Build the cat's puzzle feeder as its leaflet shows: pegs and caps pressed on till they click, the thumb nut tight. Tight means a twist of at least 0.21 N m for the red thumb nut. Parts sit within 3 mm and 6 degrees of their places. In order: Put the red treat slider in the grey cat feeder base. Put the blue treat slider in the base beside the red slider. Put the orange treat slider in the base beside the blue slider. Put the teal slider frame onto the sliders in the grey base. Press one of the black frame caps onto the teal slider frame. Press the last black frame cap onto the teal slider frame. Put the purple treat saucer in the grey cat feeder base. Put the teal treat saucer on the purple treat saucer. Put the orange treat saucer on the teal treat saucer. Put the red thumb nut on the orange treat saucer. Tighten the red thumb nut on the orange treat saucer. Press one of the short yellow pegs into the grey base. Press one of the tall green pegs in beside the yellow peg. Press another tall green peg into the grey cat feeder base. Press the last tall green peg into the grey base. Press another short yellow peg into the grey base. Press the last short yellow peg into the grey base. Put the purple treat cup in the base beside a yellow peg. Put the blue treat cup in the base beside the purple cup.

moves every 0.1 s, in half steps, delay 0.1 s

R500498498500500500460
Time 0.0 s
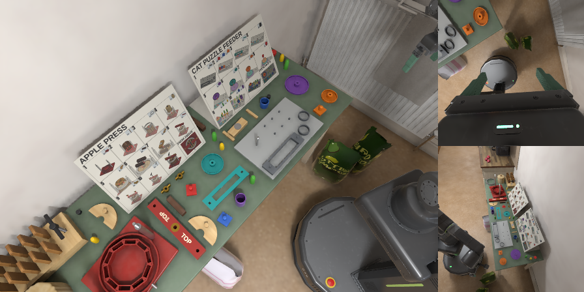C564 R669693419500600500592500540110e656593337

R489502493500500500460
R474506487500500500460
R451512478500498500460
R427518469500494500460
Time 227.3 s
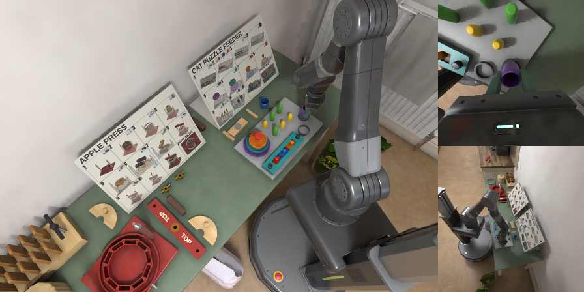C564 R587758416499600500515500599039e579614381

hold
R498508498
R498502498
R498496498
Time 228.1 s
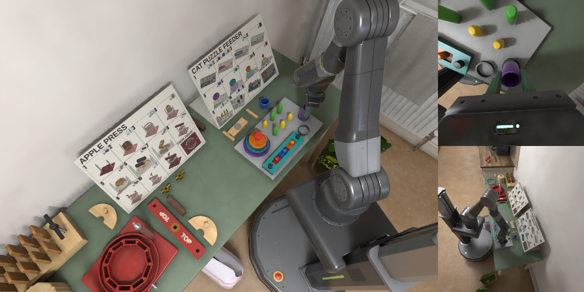C564 R587756416500600500515500599039e580613379

hold
hold
hold
R500498498499500496500
R502500498499500494500
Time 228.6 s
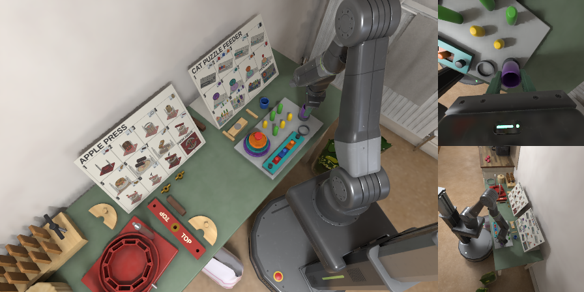C564 R587755416500600500515500599039e580612378

R502504498
R502506498
R500504498
hold
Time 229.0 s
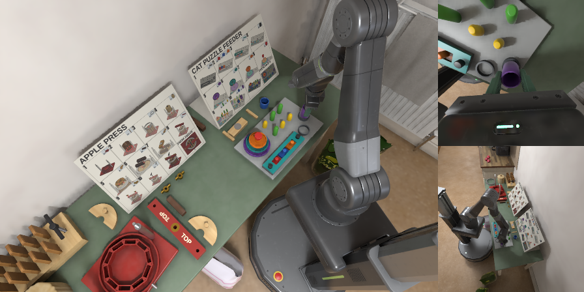C564 R587756416502600499515500599039e579613379

hold
hold
R502498500
hold
hold
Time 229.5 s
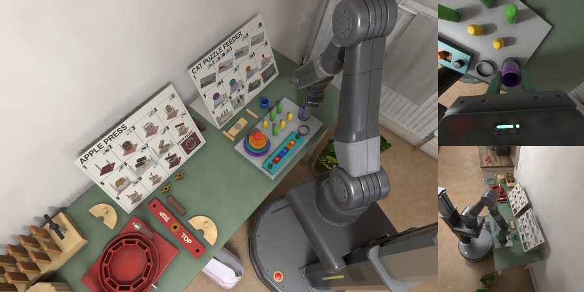C564 R587756416502600499515500599039e579613379

hold
R500502500
R500506500
R500510498
R500512498
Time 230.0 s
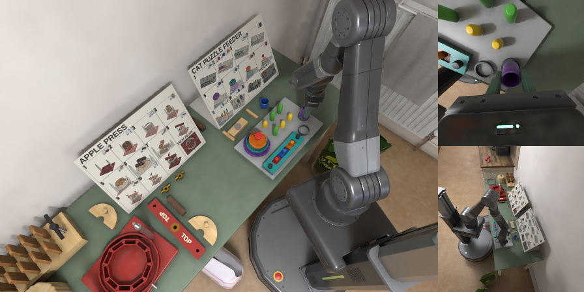C564 R587757416502600499515500599039e579613380

R500512498
R500516498
hold
hold
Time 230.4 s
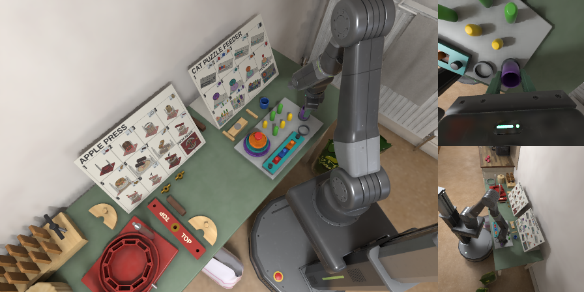C564 R587757416502600501515499599039e578614381

R500510498
R499506496
R499504496
hold
hold
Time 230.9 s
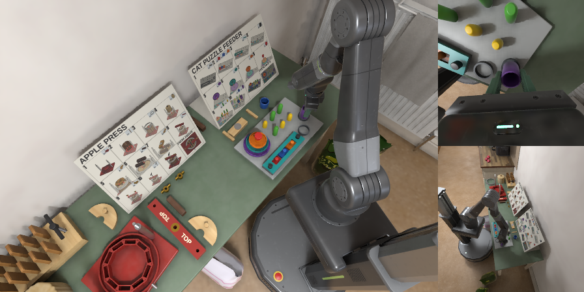C564 R587757416503600500515499599039e578614380

hold
R501502496
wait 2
R499500496
hold
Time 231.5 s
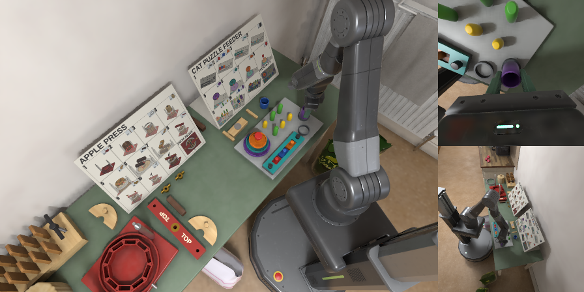C564 R588758416502600499515500599039e578614381

hold
R500502498
R500506498
R500508498
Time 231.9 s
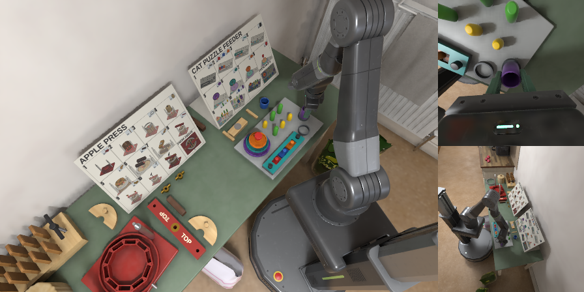C564 R587758416502600500515500599039e578614381

R500506498
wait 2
R500502498500500500514
R500502498500500500510
hold
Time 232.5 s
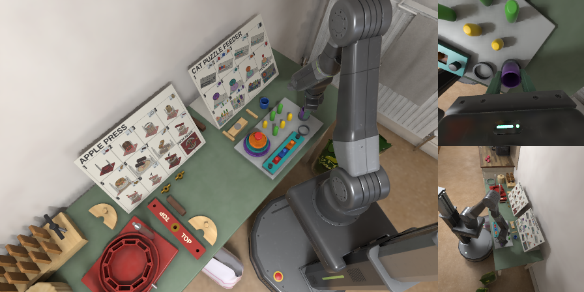C564 R587759416503600500515500599039e578615382

hold
hold
hold
R500488498
R500472498
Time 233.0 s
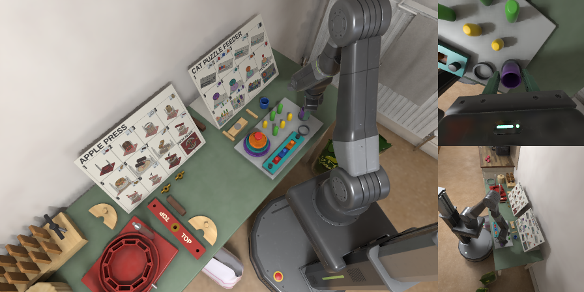C564 R587760416503600499515500599049e578615382

R498456500
R490444503
R469448512500500500503
R439466526
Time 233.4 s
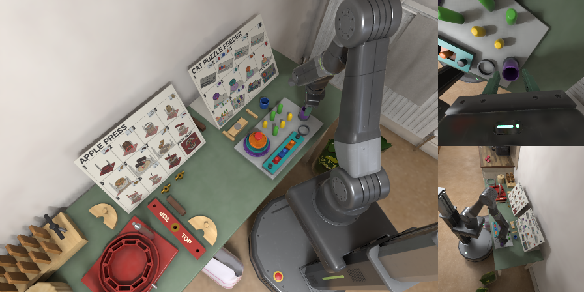C564 R586751416502600500515500599049e579610375

R416486537500500502500
R407500542
R403506543500500502500
R402508541
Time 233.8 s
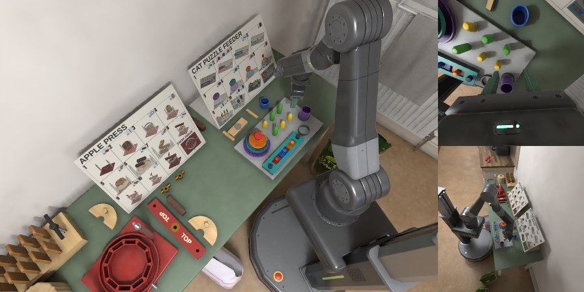C564 R570747424502600500515500599052e571610374

R410512538501500504500
R424520534
R446524523
R471526512
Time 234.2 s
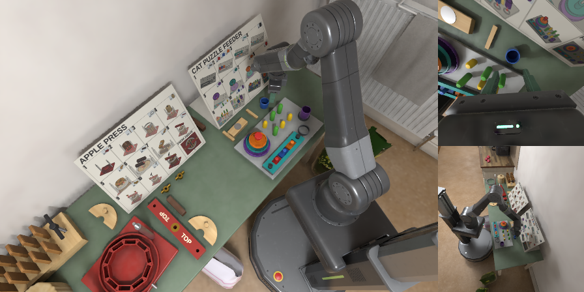C564 R550750432501600500515500599052e561617378

R490520503
hold
hold
hold
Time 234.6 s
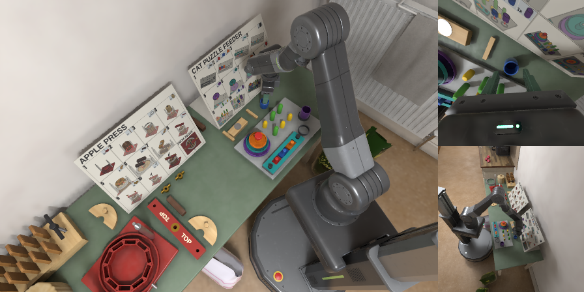C564 R546754434500600500515500599052e557621381

R502500500
hold
R502506498
R502516498
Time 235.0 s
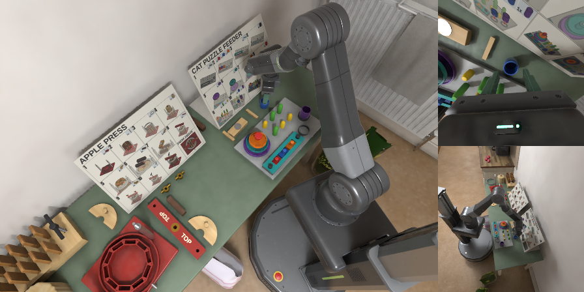C564 R546755434500600500515500599052e558621381

R500526498
R500532500
R502534500
R502532500
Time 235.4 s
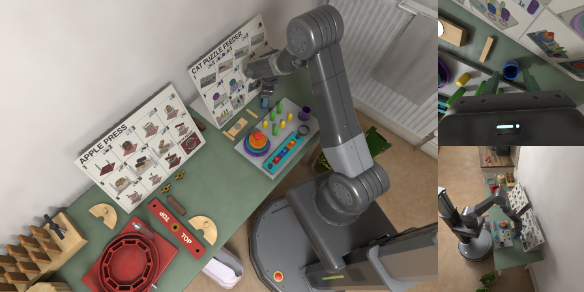C564 R546761434500600500515500599052e556624383

R500526498
R500518498502500502460
R502512498502500502460
R502506498500500500460
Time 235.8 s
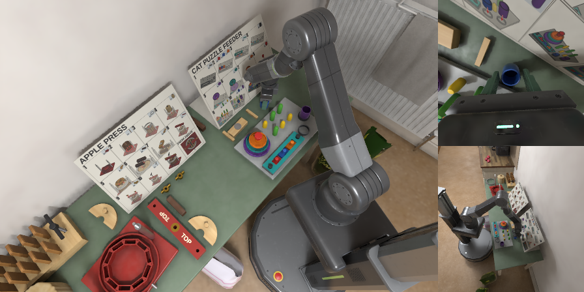C564 R546766434500600501515500599052e554628386

hold
R500498500500500500490
R500498500500500500490
R502498498500500500490
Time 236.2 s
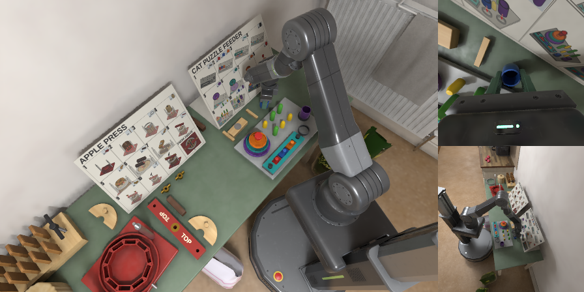C564 R546767434500600500515500599039e554629387

hold
hold
R500500500
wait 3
R502482498
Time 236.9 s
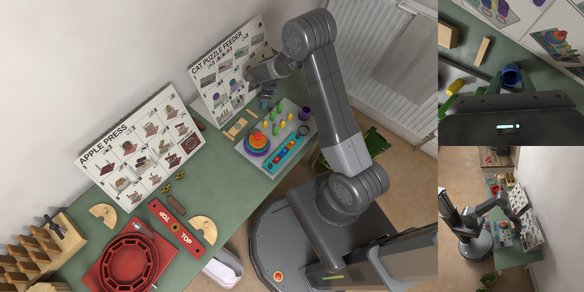C564 R546767434500600500515500599038e554629387

R502460498
R509432491
R518414482
R538418465
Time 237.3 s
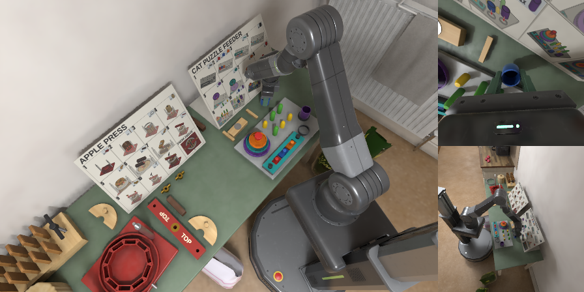C564 R547759434500600500515500599038e557623382

R556436449
R571462437
R577484428
R579500425
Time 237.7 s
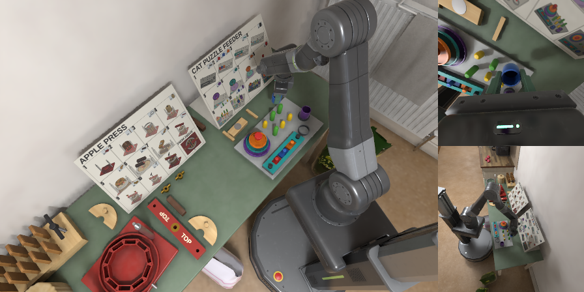C564 R558745423499600501515499599038e567610371

R577510426
R577520426
R574528430
R557540444
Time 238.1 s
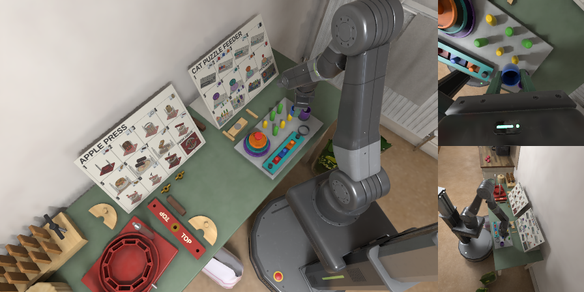C564 R575747407499600500515500599038e574605366

R539548461
R522544479
R509534491
R501518496
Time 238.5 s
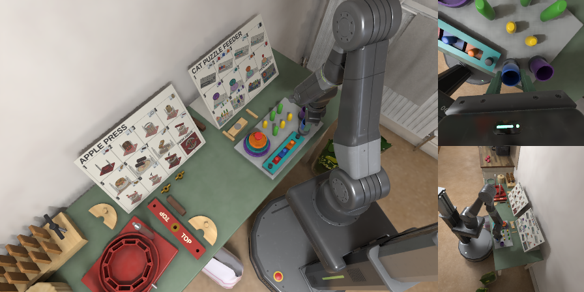C564 R585756398500600500515500599038e576609373

R500504498
hold
hold
R500502500
